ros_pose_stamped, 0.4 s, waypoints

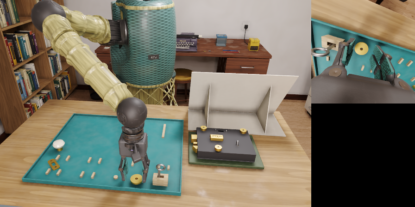R 879 -227 52, -1 -1 -100, -34 -94 1, 53. Base. Camera 1492 -305 641, -85 21 -48, 24 97 0
pose: {position: {x: 0.8792, y: -0.2268, z: 0.0517}, orientation: {x: 0.985, y: -0.172, z: -0.004, w: 0.005}}
gripper: {position: 0.0528}
base: {forward: 0.0000, left: 0.0000, turn_left: 0.000}

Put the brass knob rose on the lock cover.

pose: {position: {x: 0.8792, y: -0.2268, z: 0.0497}, orientation: {x: 0.987, y: -0.160, z: -0.001, w: 0.003}}
base: {forward: 0.0007, left: 0.0001, turn_left: 0.000}
